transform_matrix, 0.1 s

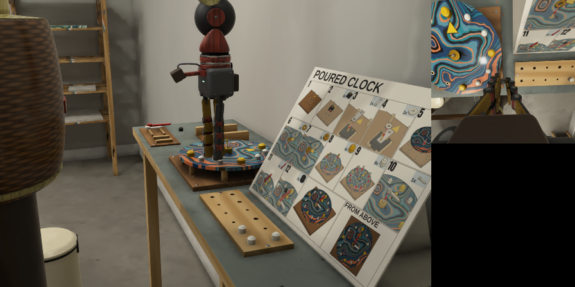R 504 -140 91, 0 0 -100, -1 -100 0, 12. Base. Camera 200 -1029 369, 31 91 -27, 95 -32 -1
matrix: 1.000 -0.012 -0.001 0.504 -0.012 -1.000 -0.005 -0.140 -0.001 0.005 -1.000 0.091; gripper: 0.012
base: 0.000 0.000 0.000

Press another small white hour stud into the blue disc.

matrix: 1.000 -0.012 -0.002 0.502 -0.012 -1.000 -0.004 -0.087 -0.002 0.004 -1.000 0.098; gripper: 0.000
